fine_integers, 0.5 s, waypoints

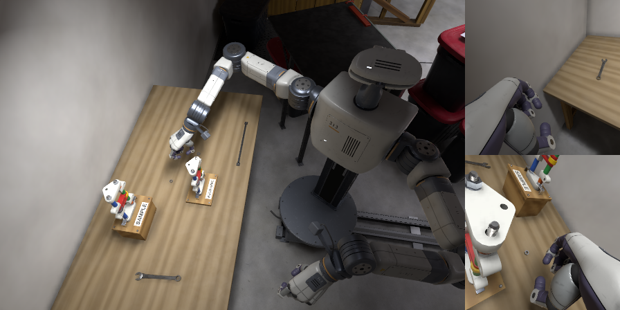R 495 -485 118, 4 5 -100, 94 -34 2, 11, tips 17 28 106, 18 66 107, 7 44 74, -10 40 66, -21 39 59. L 633 138 278, 2 -36 -93, -100 4 -4, 14, tips 17 -26 107, 17 -68 108, 6 -43 74, -10 -40 66, -22 -39 60. Base. Camera 840 169 1157, -39 -40 -83, -68 73 -4
49533,-48545,11795,-25520,-18012,-929,1149,1744,2842,10624,1762,6607,10732,666,4375,7361,-958,4008,6582,-2149,3946,5927,63257,13821,27777,19820,-20760,4127,1406,1738,-2647,10670,1715,-6761,10783,641,-4345,7402,-1011,-3990,6622,-2166,-3881,5972,0,0,0

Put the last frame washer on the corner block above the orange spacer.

40038,-53759,4220,-23536,-20830,57,1108,1739,2848,10631,1762,6612,10728,663,4384,7353,-964,3947,6502,-2098,3940,5914,63225,13818,27799,19824,-20764,4127,1480,1721,-2602,10648,1711,-6773,10751,641,-4350,7417,-1017,-3983,6623,-2139,-3881,5973,1,2,-2
